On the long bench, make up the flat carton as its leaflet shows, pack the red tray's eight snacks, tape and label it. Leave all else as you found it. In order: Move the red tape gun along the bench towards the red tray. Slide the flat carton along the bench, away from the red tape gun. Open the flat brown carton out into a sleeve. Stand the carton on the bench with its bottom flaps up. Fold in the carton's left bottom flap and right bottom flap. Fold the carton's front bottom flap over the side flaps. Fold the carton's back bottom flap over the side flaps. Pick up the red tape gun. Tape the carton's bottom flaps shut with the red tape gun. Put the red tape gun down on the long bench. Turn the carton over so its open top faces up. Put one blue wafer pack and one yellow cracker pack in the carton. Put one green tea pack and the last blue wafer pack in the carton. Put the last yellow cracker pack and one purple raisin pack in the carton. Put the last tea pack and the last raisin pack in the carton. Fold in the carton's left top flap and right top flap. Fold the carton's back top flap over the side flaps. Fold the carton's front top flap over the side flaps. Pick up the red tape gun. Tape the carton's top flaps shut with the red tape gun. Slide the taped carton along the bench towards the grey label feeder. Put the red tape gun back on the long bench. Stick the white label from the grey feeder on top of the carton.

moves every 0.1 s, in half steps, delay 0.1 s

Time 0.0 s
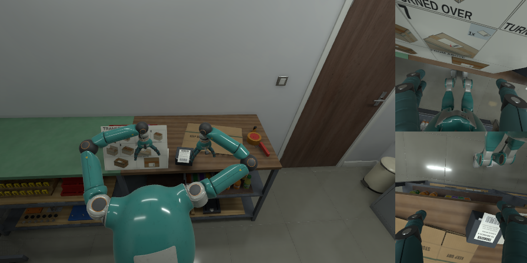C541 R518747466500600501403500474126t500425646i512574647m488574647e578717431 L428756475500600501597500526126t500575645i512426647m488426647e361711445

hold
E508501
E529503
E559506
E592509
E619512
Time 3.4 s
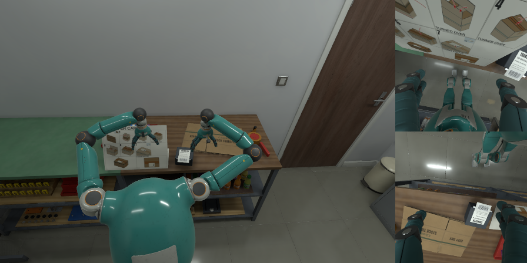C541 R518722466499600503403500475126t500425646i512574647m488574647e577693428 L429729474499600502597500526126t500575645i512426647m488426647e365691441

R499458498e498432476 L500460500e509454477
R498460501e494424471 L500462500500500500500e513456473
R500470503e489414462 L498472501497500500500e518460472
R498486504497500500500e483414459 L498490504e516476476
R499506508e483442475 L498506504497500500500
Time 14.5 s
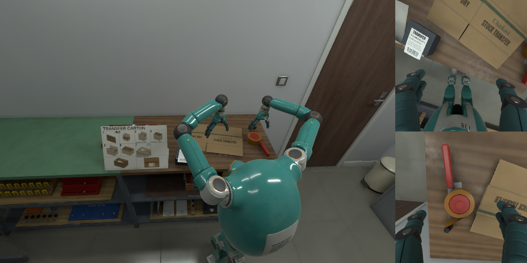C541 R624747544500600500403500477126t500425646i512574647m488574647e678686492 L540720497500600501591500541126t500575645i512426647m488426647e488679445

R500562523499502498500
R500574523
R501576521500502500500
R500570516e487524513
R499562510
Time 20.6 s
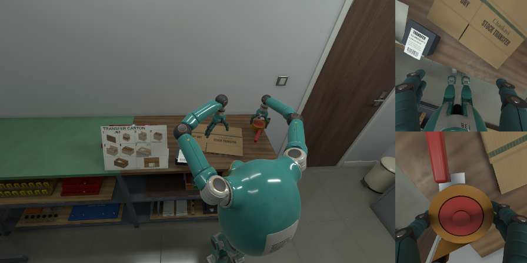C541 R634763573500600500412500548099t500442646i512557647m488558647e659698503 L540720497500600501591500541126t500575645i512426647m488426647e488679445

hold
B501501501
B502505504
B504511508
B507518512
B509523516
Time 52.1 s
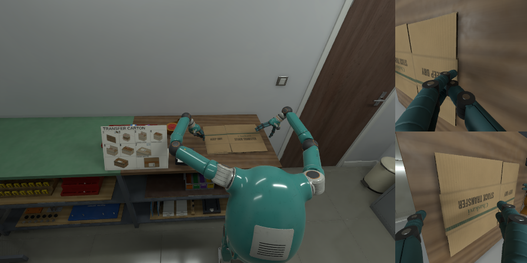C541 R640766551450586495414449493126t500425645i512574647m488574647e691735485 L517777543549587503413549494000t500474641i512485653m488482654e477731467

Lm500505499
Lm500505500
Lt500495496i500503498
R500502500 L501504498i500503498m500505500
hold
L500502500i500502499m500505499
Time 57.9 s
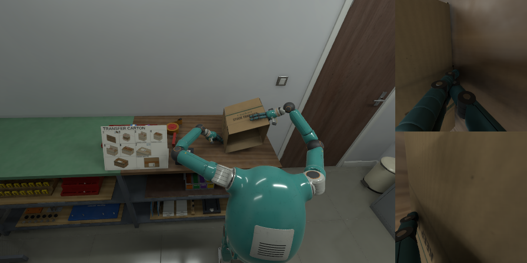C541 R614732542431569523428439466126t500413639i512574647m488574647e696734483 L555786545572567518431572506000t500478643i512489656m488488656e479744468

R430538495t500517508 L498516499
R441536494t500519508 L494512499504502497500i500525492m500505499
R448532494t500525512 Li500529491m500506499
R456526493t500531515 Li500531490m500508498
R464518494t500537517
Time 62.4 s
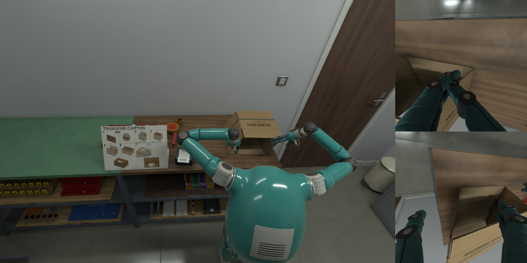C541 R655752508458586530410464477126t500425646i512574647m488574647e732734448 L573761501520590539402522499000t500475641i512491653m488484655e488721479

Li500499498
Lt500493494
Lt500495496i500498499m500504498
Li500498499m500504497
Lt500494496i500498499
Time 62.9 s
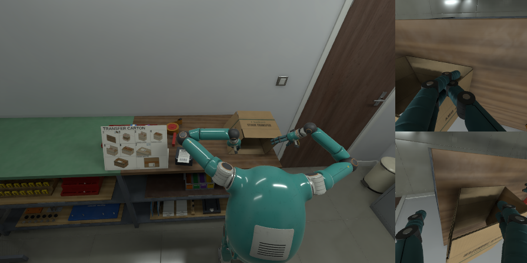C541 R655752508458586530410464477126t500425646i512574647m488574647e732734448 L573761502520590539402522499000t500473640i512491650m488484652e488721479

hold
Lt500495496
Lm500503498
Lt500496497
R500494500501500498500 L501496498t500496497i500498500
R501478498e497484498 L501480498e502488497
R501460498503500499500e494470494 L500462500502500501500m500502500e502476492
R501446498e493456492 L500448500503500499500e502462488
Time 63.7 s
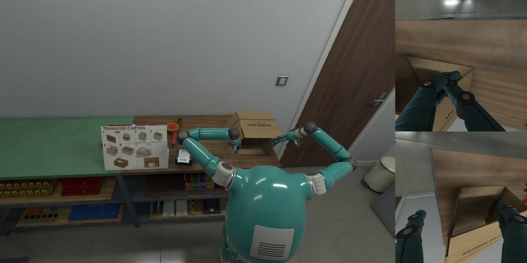C541 R655750508459586530409465477126t500425646i512574647m488574647e732733448 L573759501520590539402522499000t500472639i512490649m488485650e488720479

R499444497502500501500e491456495 L499444497503500499500e502462488
R498450499e491460495 L501448498e503466486
R500458500e490462490 L500458500e503466483
R500462500e489462487 L500462500e501464478
R500466500e487464486 L500466500e502466476
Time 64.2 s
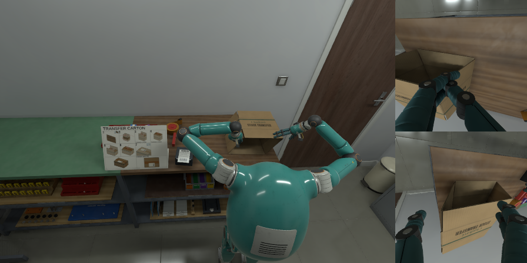C541 R655735508458585532409465476126t500425646i512574647m488574647e729721446 L573744501520589541402522500000t500472639i512490648m488484651e489709475

R502478501498500499500e485472485 L500478500497500501500e503476474
R501498503496500500500e484486484 L499498502495500502500e503490474
R500512504496500500500e490500494 L501510503e502504488
R500514504
L500506500
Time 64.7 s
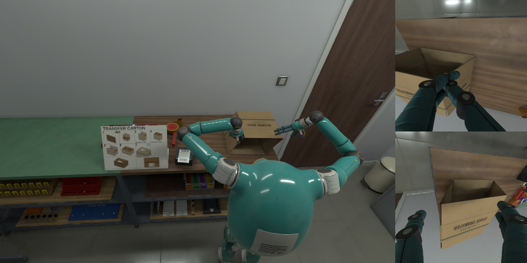C541 R655730508459586531409464477126t500425646i512574647m488574647e726715443 L573739501519590539402521499000t500472639i512490648m488484651e490704469

hold
hold
Lt500498498i500495501m500494500
Lt500525512i500473503m500477501
R500498500 Lt500557517i500448498m500448495
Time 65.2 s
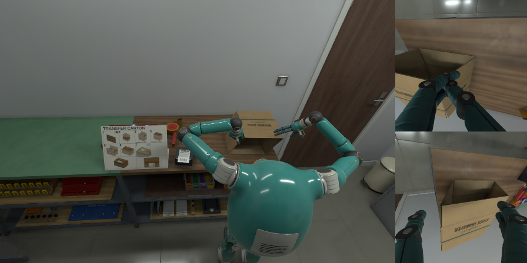C541 R655732508459586530409464477126t500425646i512574647m488574647e726716443 L573740501519590539402521499000t500472639i512490649m488483651e490705470

Lt500588514i500416483m500427485
Lt500612497i500411478m500428476
Lt500581476i500455481m500464483
Lt500548473i500482487m500480486
Lt500522483i500491493m500490492
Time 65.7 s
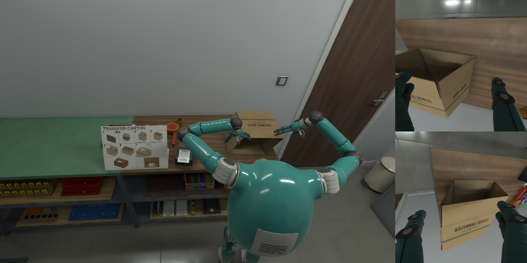C541 R655731508459586530409464477126t500425646i512574647m488574647e726716443 L573740501519590539402521499126t500580644i512406633m488406634e490705470

Lt500510491i500491494m500493495
hold
Lt500503497
Lt500502499
Rt500497498i500503498m500504498 Lm500499499
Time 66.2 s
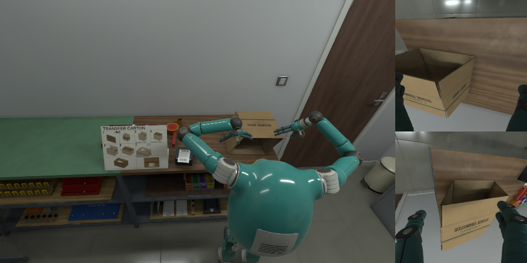C541 R655731508459586530409464477126t500425646i512574647m488574647e726716443 L573740501519590539402521499126t500603626i512399630m488398629e490705470

Rt500488493i500512494m500512494
Rt500480486i500521488m500522487
Rt500478483i500523485m500524484 Lt500499499i500499499
Rt500484486i500517487
hold
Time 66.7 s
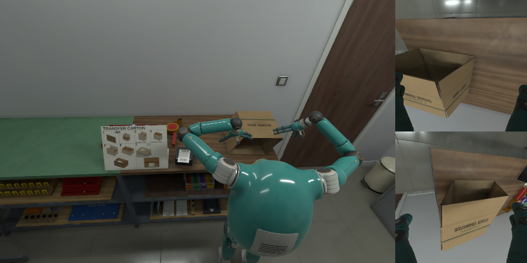C541 R655731508459586530409464477126t500403631i512596634m488596634e726716443 L573740501519590539402521499126t500603626i512399630m488398629e490705470

Rm500504497 Lt500499500
Rt500499499 Lt500499500i500498499
Ri500502499
B499497503
B497490509
B494481515
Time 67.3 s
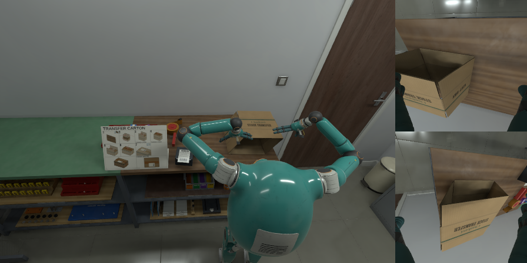C541 R655731509459586530409465477126t500398626i512603628m488603629e726716443 L573740501519590539402521499126t500602626i512397628m488398629e490705469

L505498499500500500500 B491475520
B490471523
B490470524
B491472523
B493477520
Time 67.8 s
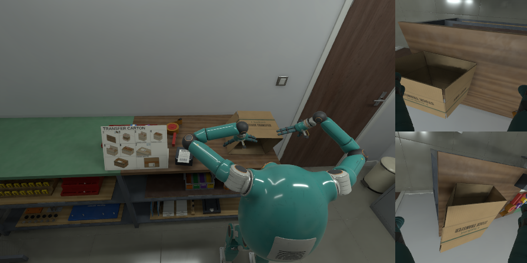C541 R660731506456586526412465469126t500398626i512603629m488603629e735716447 L579740492516590540403522491126t500602626i512397629m488398629e498705455

B495483514
B497491507
hold
hold
hold
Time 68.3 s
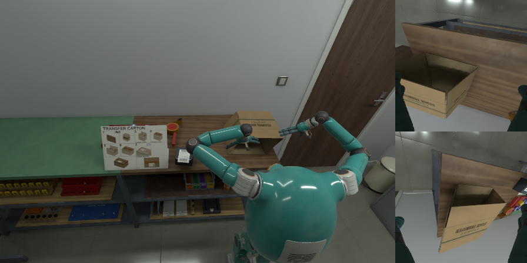C541 R662731506455586525413464466126t500398626i512603629m488603629e740716450 L582740489515590541403521487126t500602626i512397629m488398629e503705447

hold
hold
hold
hold
R496514499512510504500t500505505i500494504m500494504 L500510507514504508500t500495505i500506504m500506504
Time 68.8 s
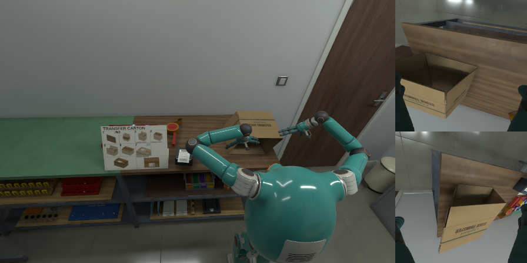C541 R662731506455586525413464466126t500398626i512603629m488603629e740716450 L582740489515590541403522487126t500602626i512397629m488398629e503705447

R493528500524520508500t500512510i500486508m500486508 L502520514527506517500t500488510i500514508m500513508
R494532498528522509500t500512510 L503524512530506520500t500488510i500512507m500513508
R493532500528522509500t500512510i500489507m500490506 L502522514531508518500t500487510i500511507m500512508
R492532501527522507500t500511508i500488508m500489507 L501524516531508518500t500488508i500511508m500512508
R490532500526522509500t500512508i500489508m500488508 L501524516530508520500t500488508i500513508m500512508
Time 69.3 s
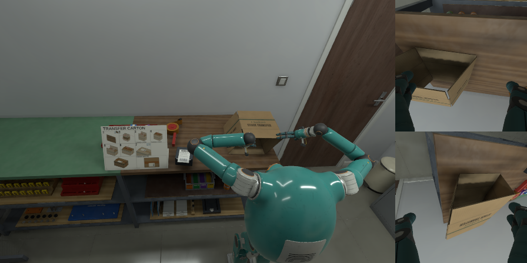C541 R660739507457574551410465474126t500412638i512588638m488588638e745722442 L582745493505579561400508497126t500587638i512412638m488413639e505708450

R490534500527522510500t500513506i500488507m500489507 L501524516530506520500t500489506i500513507m500512506
R492534501528522509500t500511504i500487505m500489505 L503524517533506519500t500491504i500513504m500512504
R492532501528522509500t500508502i500487503m500488503 L501524516533508519500t500492502i500511502m500512502
R492532501528522509500i500489501m500489502 L501524516530508520500t500494501i500512501m500513501
R492532501528522509500t500503500i500489500m500488500 L501522516530508520500t500496500i500513500m500512500
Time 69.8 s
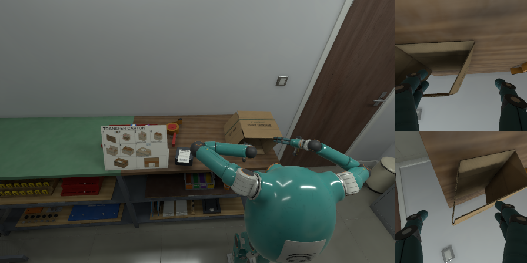C541 R657747507464554576409463483122t500429646i512568647m488569647e745736436 L582752498496558582401489503122t500571646i512432646m488433647e509716452

R492532501530522507500t500504500i500490500m500489500 L500524517531508518500t500494500i500512500m500511500
R492532504530522507500t500510500i500490500m500490500 L500524517531506518500t500490500i500512500m500511500
R492532504528522509500t500510500i500489500m500489500 L501524518533506519500t500490500i500512500m500512500
R491534506528524509500t500509500i500490500m500489500 L500526520533508519500t500491499i500512500m500511500
R491534508530524510500t500508500i500489500m500489500 L501524523531508518500t500492499i500512500m500511500e509520502
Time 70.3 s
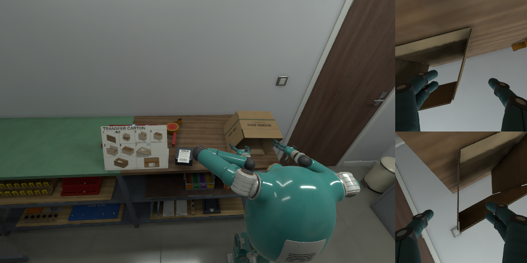C541 R655756508478529593410458492095t500440646i512551647m488552647e735760426 L582758503494530595405469504091t500559646i512451646m488451647e512725453

R491532516530524507500t500508500i500489500m500489500 L500524530530508520500t500491500i500512500m500512500
R491532523528522506500t500509500i500489500m500489500 L499524539530508520500t500491500i500512500m500512500
R492526534524518508500t500509500i500488500m500489500 L497520548524506515500t500490500i500505500m500510500
R495520544518514506500t500509500i500495500m500490500 L499514552517504510500t500490500i500505500m500505500
R498512543510508503500t500509500i500495500m500495500 L500508547511502506500t500490500i500504500m500503500
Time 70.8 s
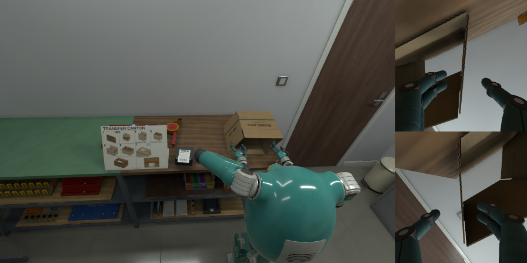C541 R653763515496504600412452498066t500453646i512535647m488536647e717777416 L582764514498504600411453499062t500545645i512466647m488467647e515730453

R499504534504502501500t500509499i500496499m500496499 L499504534t500488500e508492509
R500500517t500511499 L500500517t500497499i500504499m500505499
R499500504t500503499i500496499m500495499 L501500506500500500500t500488498i500511498m500511498
Rt500511498i500489498m500489498 L500500500t500498500i500501500m500501500
Rt500502500i500499500m500499500 Lt500490498i500505499m500504499
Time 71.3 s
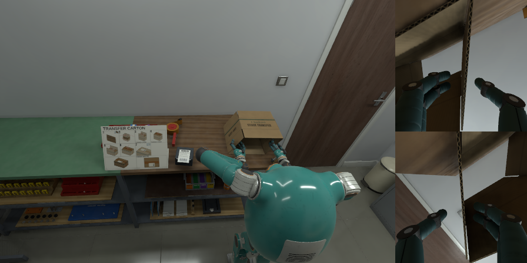C541 R652764521498500600412452498047t500465645i512530646m488529646e713778418 L582764520498500600412452498040t500531644i512474645m488475646e517730455

Rt500510498i500495499m500496499 Lt500501501i500495501m500494501
Rt500499501i500505501m500506501
hold
L499498502m500498500
hold
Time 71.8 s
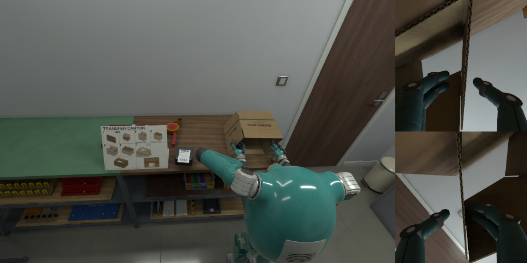C541 R652764521498500600412452498043t500469645i512529646m488529646e713778419 L582764520498500600412452498044t500531645i512470646m488470647e517730455

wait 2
Rt500505500i500495500m500496500 Lt500495500i500505500m500505500
hold
Rt500505500m500496500 Lt500495500m500505500
Rt500505500i500496500m500496500 Lt500495500i500505500m500505500
Rt500505500i500496500m500496500 Lt500495500m500505500
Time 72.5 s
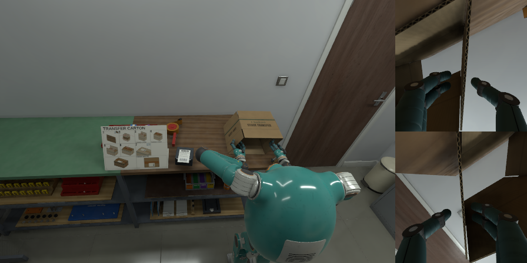C541 R652764521498500600412452498036t500473645i512526646m488527646e713778419 L582764520498500600412452498035t500526645i512474646m488474646e517729455

Rt500505500i500496500m500496500 Lt500495500i500504500m500505500
Rt500505500i500496500m500496500 Lt500495500i500504500m500505500
Rt500505500i500496500m500496500 Lt500495500i500504500m500505500
Rt500504500i500496500m500496500 Lt500495500i500504500m500505500
Rt500505500i500496500m500496500 Lt500495500i500504500m500505500
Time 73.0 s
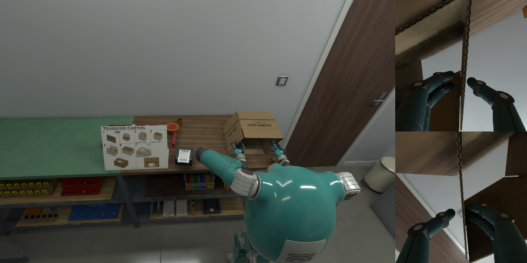C541 R652764521498500600412452498022t500481645i512520646m488521646e713778419 L582764520498500600412452498021t500519645i512480646m488481647e517729455

Rt500504500i500496500m500496500 Lt500495500i500504500m500505500
Rt500504500i500496500m500496500 Lt500495500i500504500m500505500
Rt500504500i500496500m500496500 Lt500495500i500505500m500505500
Rt500504500i500496500m500496500 Lt500495500i500505500m500505500
Rt500504500i500496500m500496500 Lt500495500i500505500m500505500
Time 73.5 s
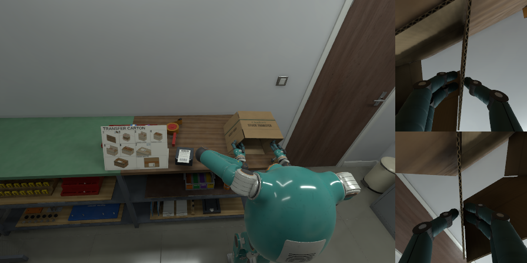C541 R652764521498500600412452498010t500487645i512514646m488515646e713778419 L582764520498500600412452498007t500511645i512486646m488488647e517729455

Rt500504500i500496500m500496500 Lt500495500i500505500m500505500
Rt500500501i500496500m500496500 Lt500500499i500505500m500500499
Rt500499500i500496500m500496500 Lt500501499i500505500m500500499
Ri500500501m500496500 Lt500493497i500503498m500506497
Ri500501500m500496500 Lt500484494i500508496m500512496
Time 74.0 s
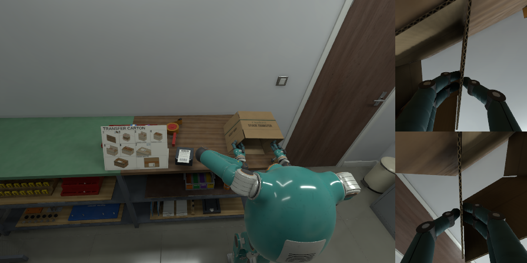C541 R652764521498500600412452498003t500490646i512509647m488510646e713778419 L582764520498500600412452498002t500510646i512492647m488490647e517730455

Rm500495500 Lt500478489i500513493m500517493
Rt500509496i500493497m500496498 Lt500478488i500515493m500518492
Rt500517492i500487495m500491495 Li500515492
Rt500522488i500483492m500486492
R500492500501500496500t500520489i500485493 L500492500501500496500
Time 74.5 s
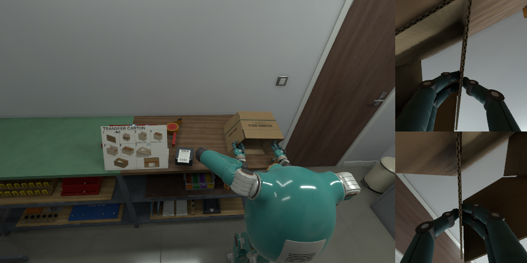C541 R652764521498500600412452498000t500491645i512507646m488507646e713778419 L582764520498500600412452498000t500507645i512492646m488492647e517729455

R497478500501500486500 L498478499499500487500
R497470500500500480500t500519490i500485493 L498470499500500480500
R497468500500500480500 L497468500501500478500
R497468500500500480500 L497468500500500480500
R497466500498500479500 L497466500498500479500
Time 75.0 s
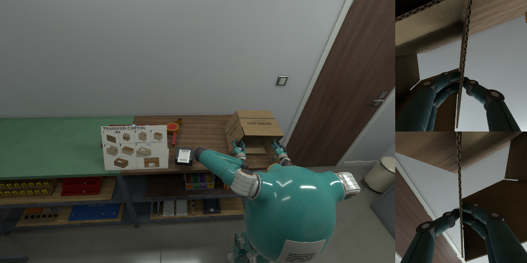C541 R652759521498500600407463498000t500492645i512507646m488507646e714776423 L581758520498500600407463498000t500507645i512492646m488492647e515728454

R497464500495500476500 L497462500494500478500
R496462502491500478500 L496462502491500478500
R495460504488500479500 L496462505489498477500e488468499
R496460505485498477500 L496462505485498477500
R496458505481496479500 L496458505481496479500i500514494m500519491
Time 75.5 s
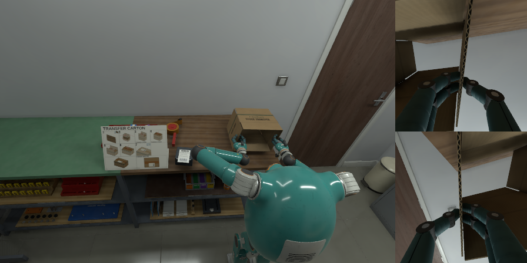C541 R651749521499508600401483500000t500492645i512507646m488507646e715770432 L580749521498507600401484500000t500507645i512492646m488491647e511722452

R495456506480496480500 L496456505479496482500
R494450508476496485500 L494450505476496485500
R493442510473496490500 L492442504473496490500
R491436513469496495500 L491436506468496496500
R491432516465496497500 L492432507464496498500
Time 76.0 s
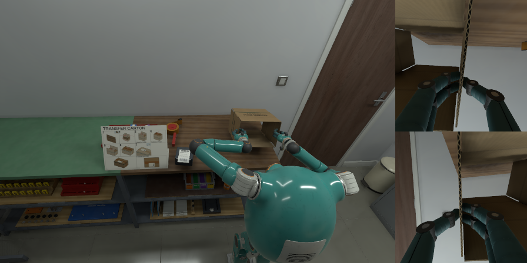C541 R650736523498530596400499498000t500492645i512507646m488507646e712758449 L579736522498529596400499498000t500507645i512492646m488491647e507709452

R490432517462496497500 L490432510462494497500
R487434521462496497500 L489434512462494497500e512428501
R488438523464494498500e462410559 L489438512462496497500
R487442521464496498500e479398549 L491442513462498497500
R491450516464498498500e482400539 L492454511464498498500
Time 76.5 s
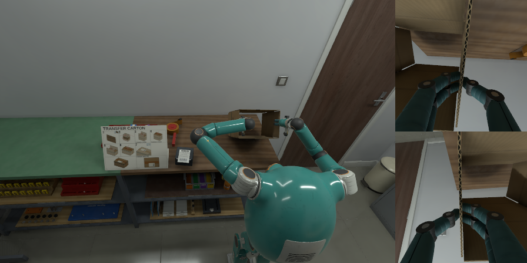C541 R647719528495561579400500494000t500492645i512507646m488507646e700737468 L576718525495560579400500493000t500507645i512492646m488492647e509690452

R489460512467498498500e487408528 L491462508465498497500
R488472506467498498500e495410521 L489474504465498497500
R489478502467498498500e496412512 L492478501467500498500
R489482502467498498500e491420508 L492482501467500498500
R490484503467500498500e484428505 L492486504467500498500t500480489m500520490
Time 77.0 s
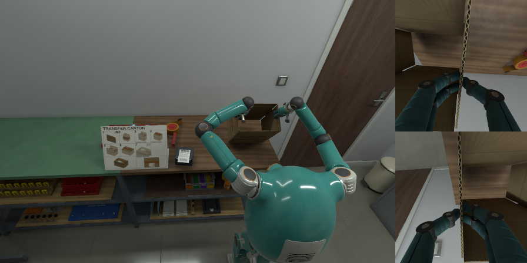C541 R644709530496584554400500492000t500492645i512507646m488507646e697710476 L573709526496584554400500492000t500507645i512492646m488492647e516682455

R492492504467500498500e478436503 L491492506467498498500
R492490504470498497500e476440499 L492490504470498497500
R492496501471498499500e474448498 L494496501471500499500
R494504498474500498500e477458498 L496504499474500498500
R497506498477500498500e480464497 L498506499477500498500
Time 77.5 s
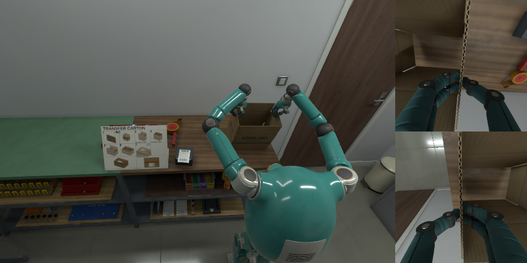C541 R642707531498597526400500492000t500492645i512507646m488507646e691693476 L571706526498597526400500492000t500507645i512492646m488492647e525678460

R500508497478500499500e480470497 L500510497477500498500e529488511
R500510497478500499500e478474496 L501512496477500498500e531482508
R499510494478498499500e475474497 L501508496478500499500e531484508
R500514497483500500500e481482499 L501516498483500500500e526494509
R500520500491500498500e492496501 L500520500490498500500
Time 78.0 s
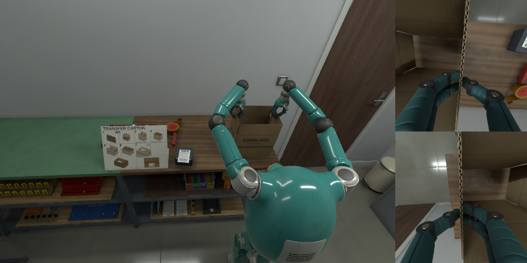C541 R642709529500600504400500492000t500492645i512507646m488507646e685684475 L571709524500600504400500493000t500507645i512492646m488492647e533676463

R499522502496500499500e502502501 L499522502
R499522502e504504501 L500522503
R500518503e504504501 L500518503498500499500
Rt500518490i500484492m500485492
R500504500 L500502500
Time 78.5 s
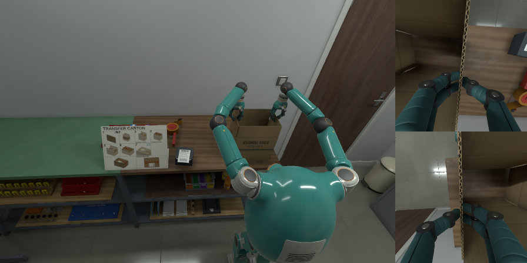C541 R642715530500600499400500493000t500492645i512507646m488507646e684684475 L571714525500600499400500492000t500507645i512492646m488492647e534678464

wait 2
Rt500509496i500492497m500492497 Lt500490495i500507497m500510495
Rt500500501i500499500m500499500 Lt500499500i500501500m500501500
Rt500499500i500501500m500501500 Lt500501500i500499500m500499500
Rt500498500i500503500m500503500 Lt500502500i500497500m500497500
Rt500497499i500504499m500504499 Lt500503499i500496499m500496499
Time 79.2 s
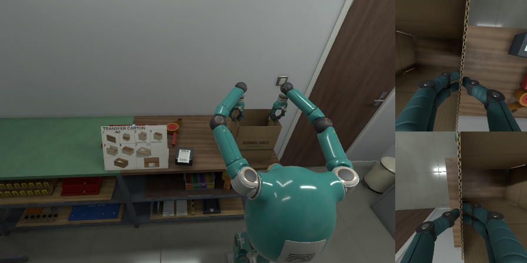C541 R641715529500600499400500493001t500490646i512508646m488508646e684684475 L571715525501600498400501492001t500509646i512491647m488491647e534678464

Rt500492500i500508500m500509500 Lt500508499i500492500m500492500
Rt500489500i500511500m500511500 L500500500t500514499i500489500m500490500
Ri500509501m500509501 Lt500510500
Li500495500
Lt500501500
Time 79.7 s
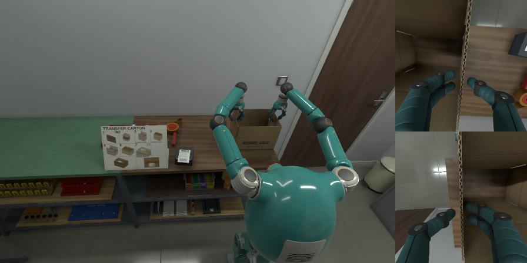C541 R642715530500600499400500493022t500480645i512519646m488518646e684684475 L571715525501600498400501492023t500521645i512481646m488481647e534678464

R495500494 L508500493
R481498481e511492496 L521498478502500501500
R469498477503500500500e505484496 L534496478503500502500
R462498484e485482497 L540498490
R455504494e470488497 L547506500t500499500
